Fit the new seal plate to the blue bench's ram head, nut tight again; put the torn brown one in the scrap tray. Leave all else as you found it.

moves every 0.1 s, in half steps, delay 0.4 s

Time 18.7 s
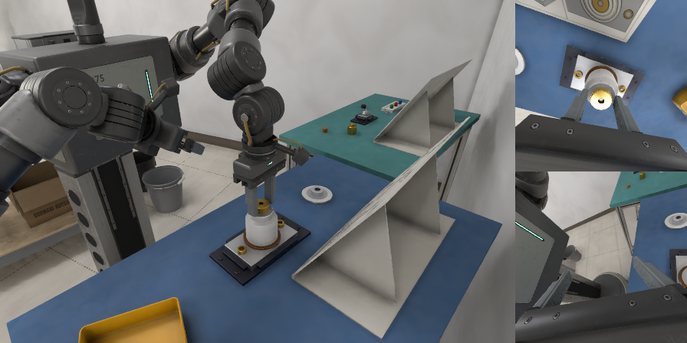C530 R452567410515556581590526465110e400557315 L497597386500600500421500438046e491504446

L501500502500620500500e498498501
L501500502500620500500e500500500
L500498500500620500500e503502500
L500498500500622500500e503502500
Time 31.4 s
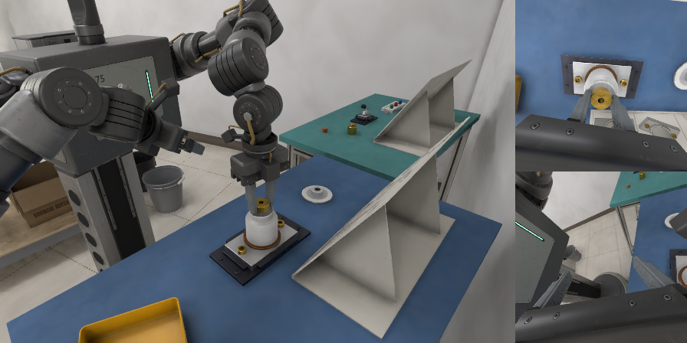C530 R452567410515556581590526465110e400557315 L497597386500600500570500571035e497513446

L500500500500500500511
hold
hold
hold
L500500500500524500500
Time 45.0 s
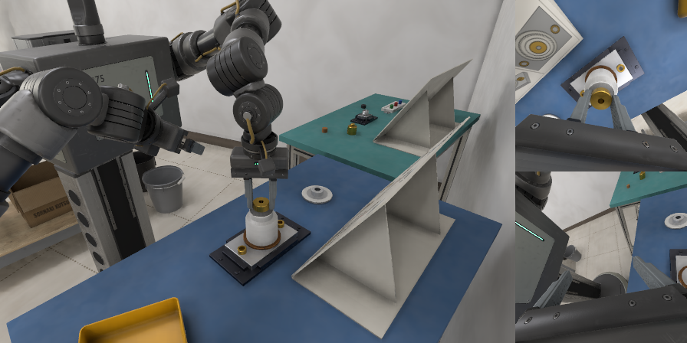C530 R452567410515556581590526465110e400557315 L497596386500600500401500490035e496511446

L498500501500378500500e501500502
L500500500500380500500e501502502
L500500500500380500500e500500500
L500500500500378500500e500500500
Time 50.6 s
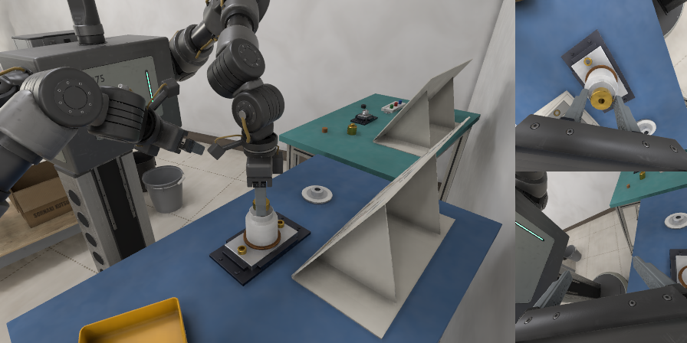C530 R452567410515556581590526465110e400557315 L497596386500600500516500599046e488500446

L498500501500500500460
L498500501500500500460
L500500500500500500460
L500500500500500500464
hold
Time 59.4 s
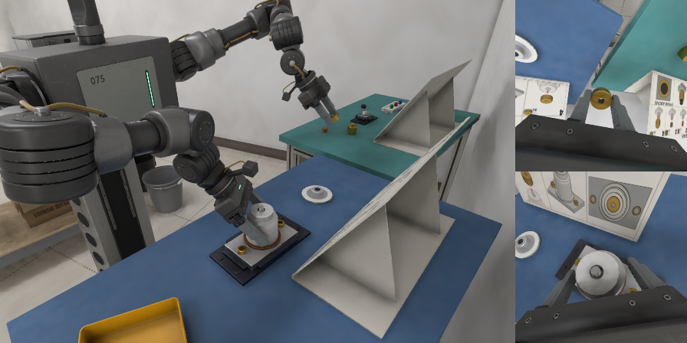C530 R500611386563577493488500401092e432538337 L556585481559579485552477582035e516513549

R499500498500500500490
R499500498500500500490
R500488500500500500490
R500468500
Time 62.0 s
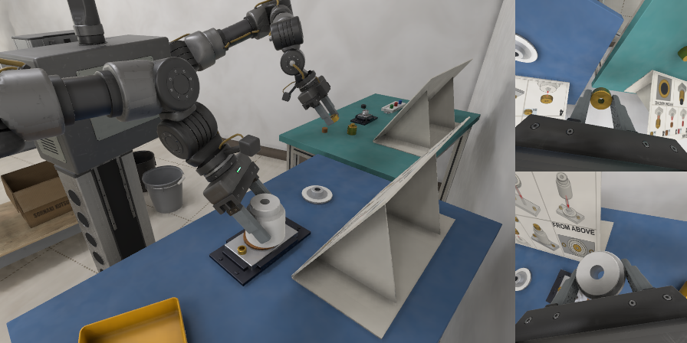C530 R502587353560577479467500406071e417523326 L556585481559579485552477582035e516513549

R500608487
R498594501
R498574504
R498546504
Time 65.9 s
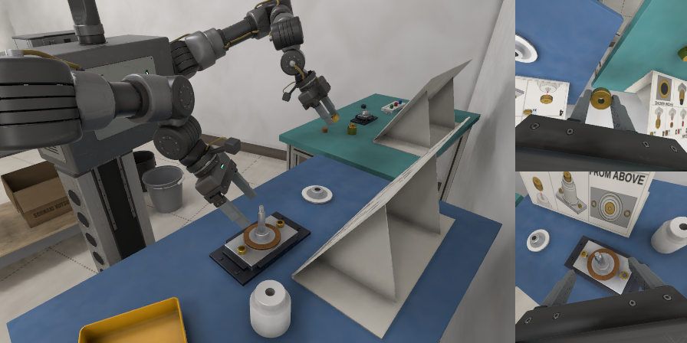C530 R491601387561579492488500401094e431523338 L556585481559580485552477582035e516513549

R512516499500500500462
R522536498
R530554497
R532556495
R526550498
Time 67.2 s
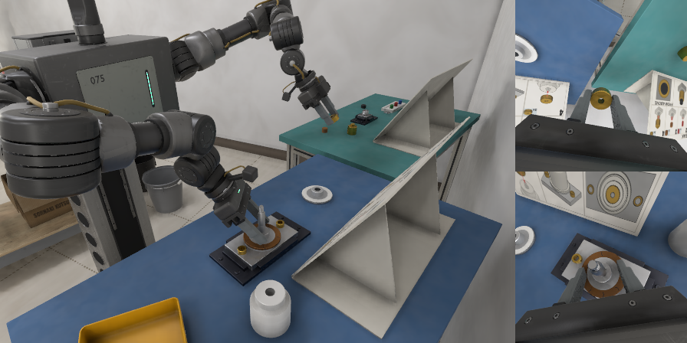C530 R499615386561579492488500401056e433537338 L556585481559579485552477582035e516513549

R500500500500500500460
R500498500500500500460
R500498500500500500490
R500498500500500500490
R499486498500500500490
R499464498e494464499
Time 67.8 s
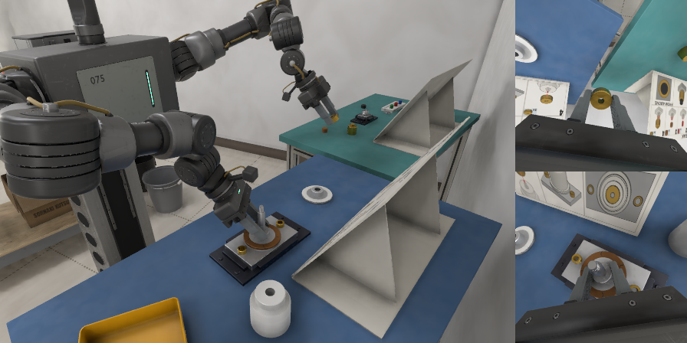C530 R499615386561579492488500401033e433537338 L556585481559579485552477582035e516513549

R500440500
R498426501
R498420501500500500500
R500418500
R499428498
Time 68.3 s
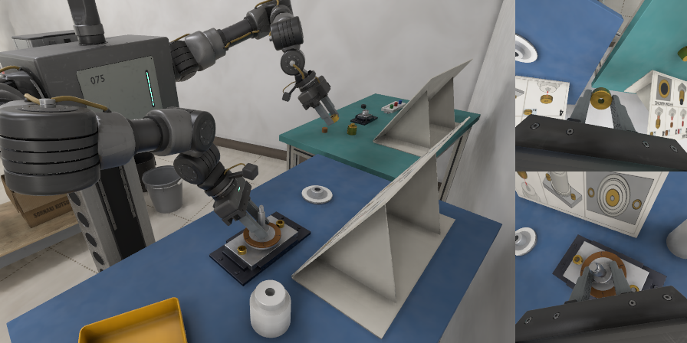C530 R499610386561579493488500401032e433531338 L556585481559579485552477582035e516513549

R500440500
R500460500
R500480500
hold
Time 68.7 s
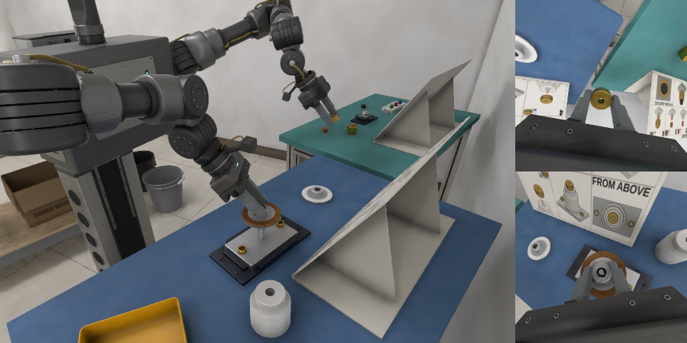C530 R499595386561579493488500401032e431520339 L556585481559579485552477582035e516513549

hold
R484498479500506500500
R467498457500512500500e474486480
R449498431500518500500e456480466
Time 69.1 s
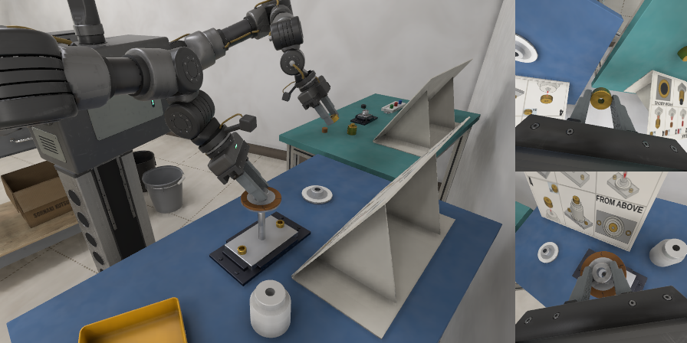C530 R499588386561579493488500401032e430516339 L556585481559579485552477582035e516513549

R438500414500524500500e445464465
R430500403500526500500e435468459
R427498402500528500500e431474457
R426500401500528500500e428470462
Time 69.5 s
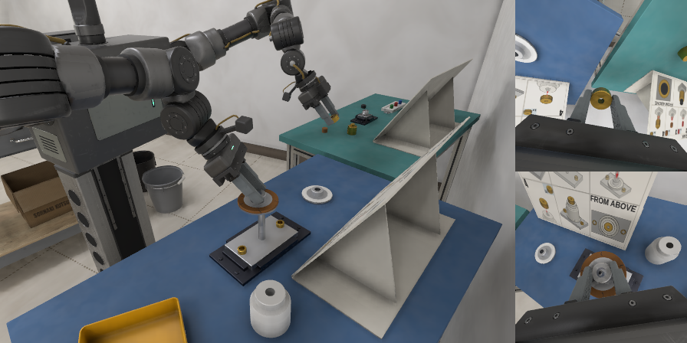C530 R495588381561579489483500401032e425514335 L556585481559580485552477582035e516513549

R426500401500528500500e425472465
R426498401498528501500
R424498399498528501500
R426500401500528500500
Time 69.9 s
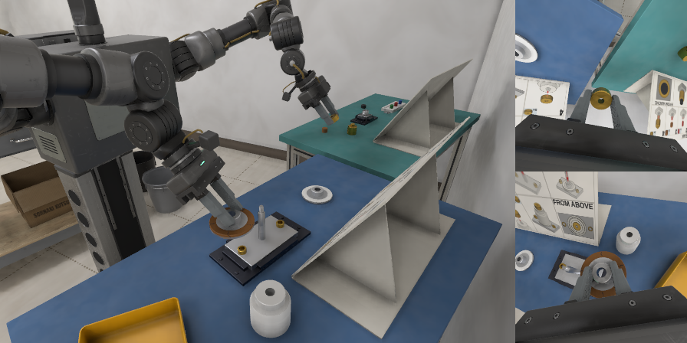C530 R481588362558579479465500406032e411508327 L556585481559579485552477582035e516513549

R427500400500528500500
R427506402500528500500e410514466
R429516406498528501500
R439544421498524501500
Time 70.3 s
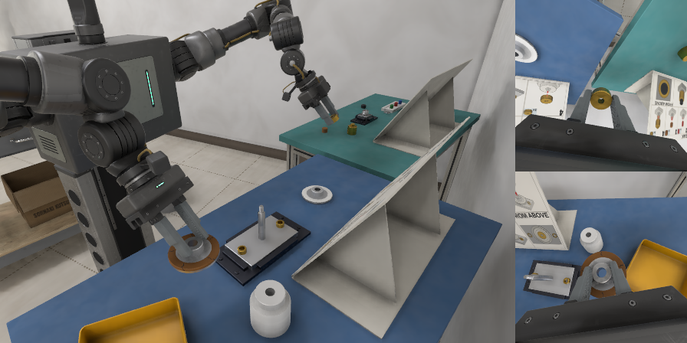C530 R466588342553579468448500414032e394508319 L556585481559579485552477582035e516513549

R453574440500518500500
R473600465500510500500
R489608483
R498594497
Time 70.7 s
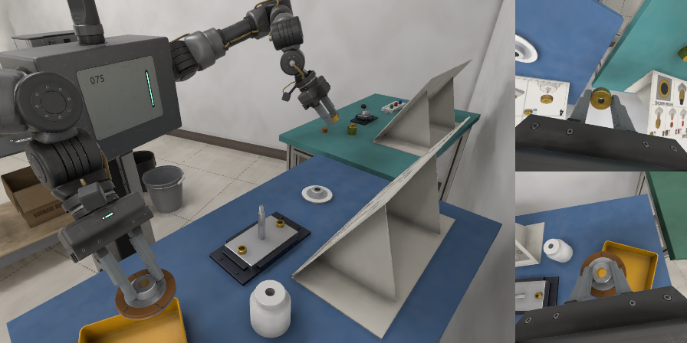C530 R451590324546579459433500426032e378513313 L555585481559579485552477582035e516513549

R500574503
R501548504
R500530503
R498514501
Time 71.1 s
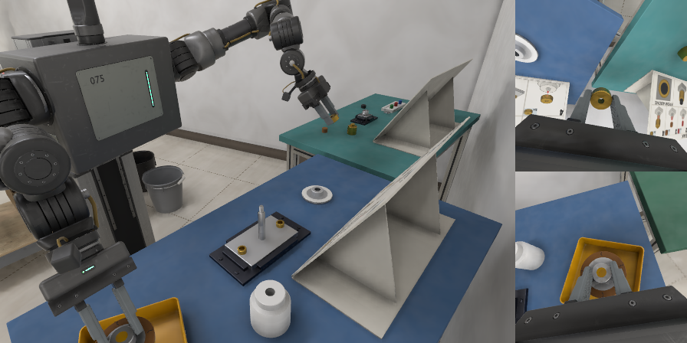C530 R446610317543579456428500430032e377528309 L556585481559579485552477582035e516513549

hold
hold
hold
R501500502500500500537
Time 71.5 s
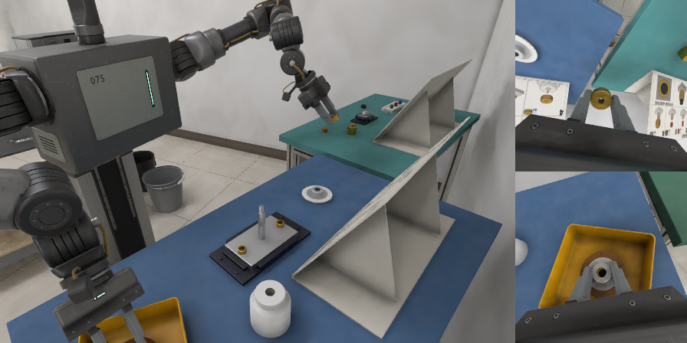C530 R446619317543579456429500430032e378534309 L556585481559579485552477582035e516513549

hold
R500500500
hold
hold
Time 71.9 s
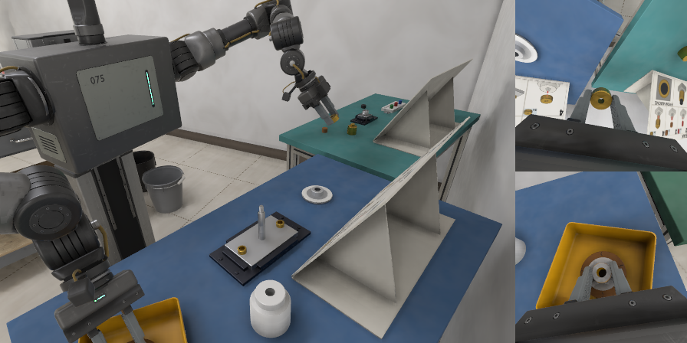C530 R446619317543579456429500430033e378534309 L556585481559579485552477582035e516513549

hold
hold
hold
R496476505
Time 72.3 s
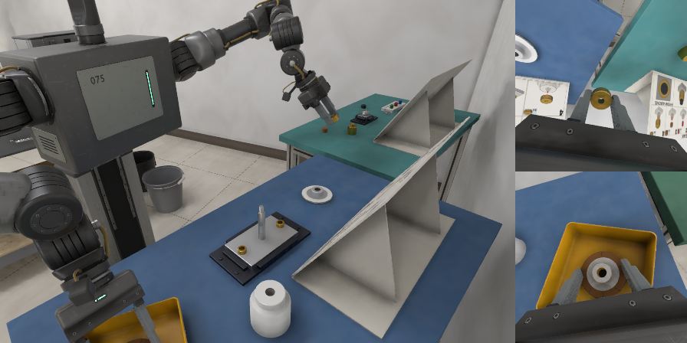C530 R446619317543579456429500430069e378534309 L556585481559579485552477582035e516513549

R493448511
R493418518
R500402526500498500500
R524398534500492500500e524406527
R548408546500488500500e541400537
R566428565500484500500e567414544
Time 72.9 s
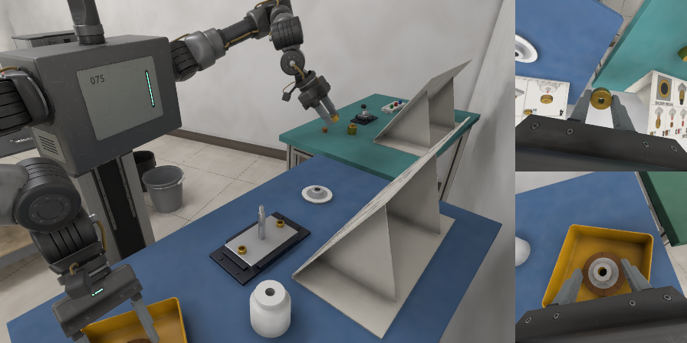C530 R445613318543579456429500430069e378528309 L556585481559579485552477582035e516513549

R571452584500480500500e581440546
R570474597500478500500
R568490604500476500500
R562498609499476498500
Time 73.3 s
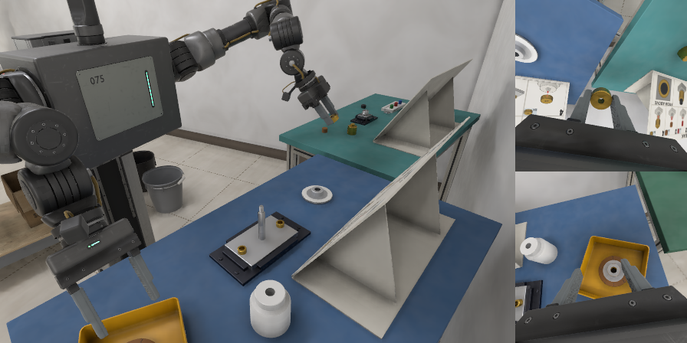C530 R451594326546578459433500426069e385510315 L555585481559579485552477582035e516513549

R556500611500474497500e588482561
R560498610500474497500e582488560
R567498605500474497500e575498558
R573500600500476500500
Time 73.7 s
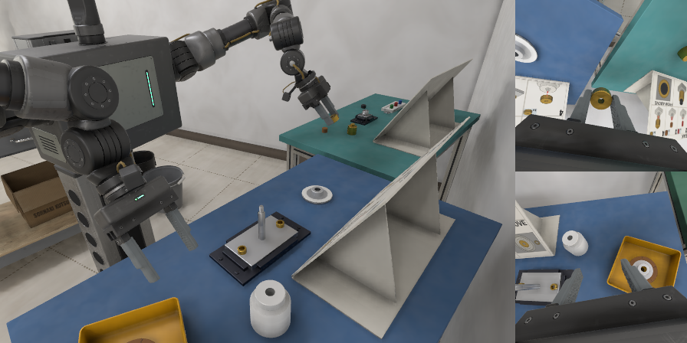C530 R466589345552578466445500416069e405504326 L556585481559579485552477582035e516513549

R576500598500476500500
R578500597500476497500
R576500595500474497500e552518548
R576498595500474497500e551522549
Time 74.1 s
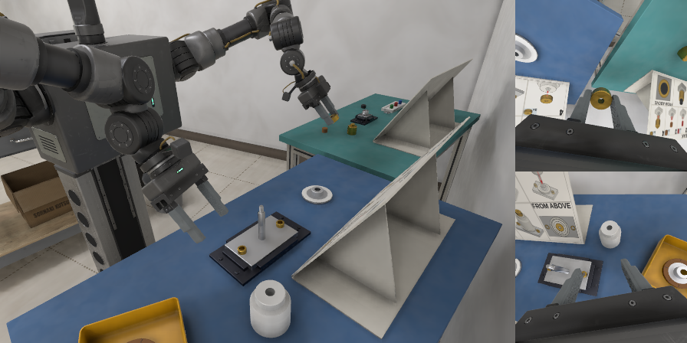C530 R479589367558577475460500408069e421503337 L556585481559579485552477582035e516513549

R578496597500476497500e550528548
R578498597500476497500
R578500597500476497500
R578500597500474497500
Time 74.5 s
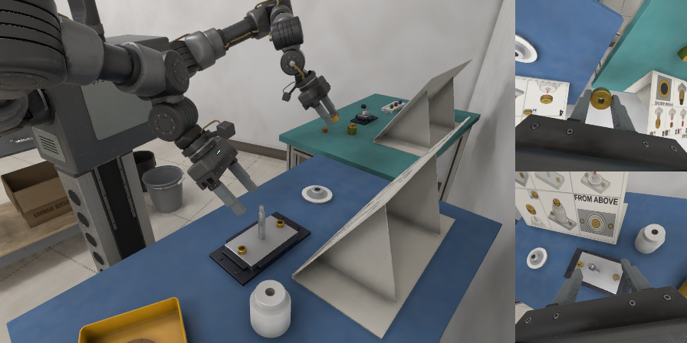C530 R495589386562577485476500403069e433507348 L556585481559579485552477582035e516513549

R578498597500474497500
R576506595500476497500e539524566
R574516592500476497500
R571538584500478497500
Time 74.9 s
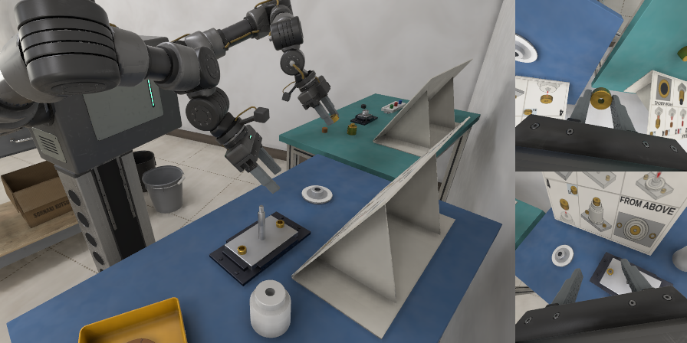C530 R510589405564577495493500400069e442513359 L556585481559579485552477582035e516513549

R564560572499482498500
R550580552499486498500
R537588535502490499500
R522578516
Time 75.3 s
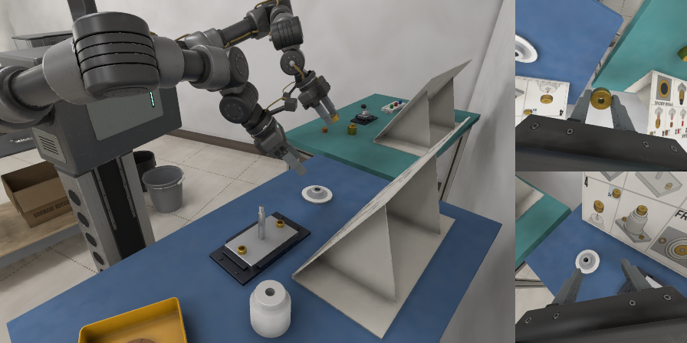C530 R526592424565576506509500400069e450519372 L556585481559579485552477582035e516513549

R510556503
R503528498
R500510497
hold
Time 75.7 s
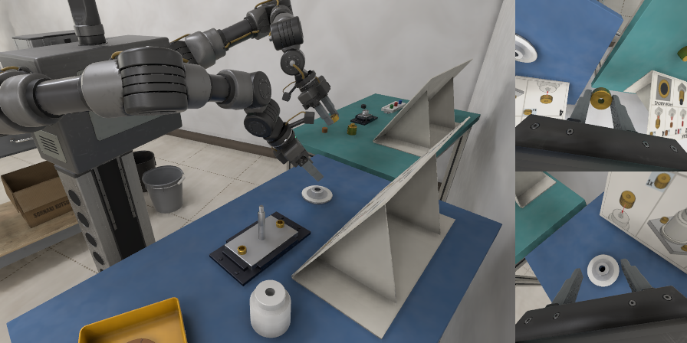C530 R536607434564576512518500402069e455533380 L556585481559579485552477582035e516513549

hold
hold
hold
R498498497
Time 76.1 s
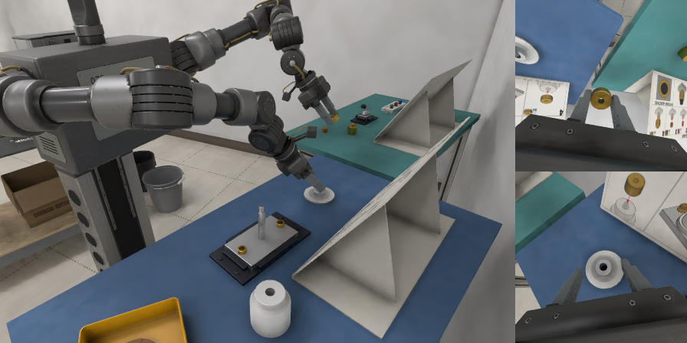C530 R537612434564576512518500402069e456536381 L556585481559579485552477582035e516513549

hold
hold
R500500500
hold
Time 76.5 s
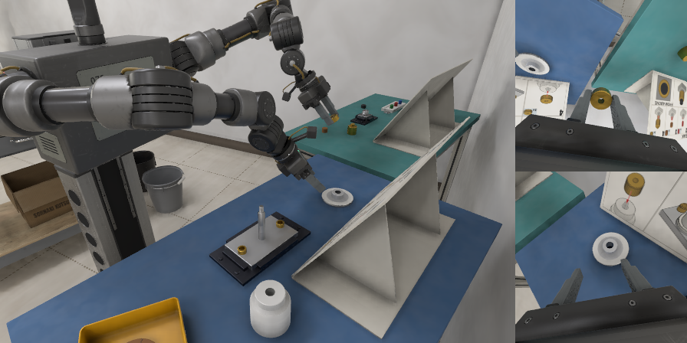C530 R536613434564576512518500402069e456535380 L556585481559579485552477582035e516513549

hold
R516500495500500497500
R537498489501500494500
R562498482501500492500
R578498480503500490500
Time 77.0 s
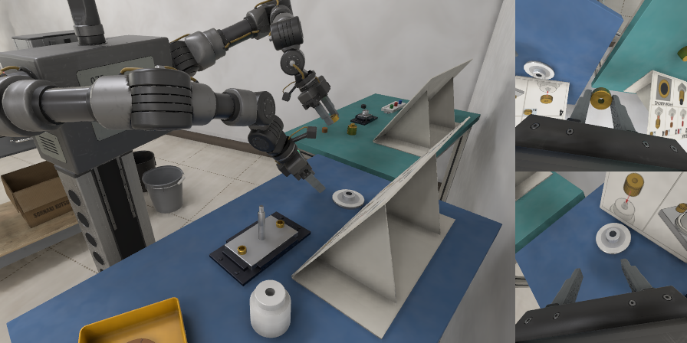C530 R536612434564576512518500402069e456535380 L556585481559579485552477582035e516513549

R582504479503500490500
R575510482503500490500
R551522491
R529530495501502494500
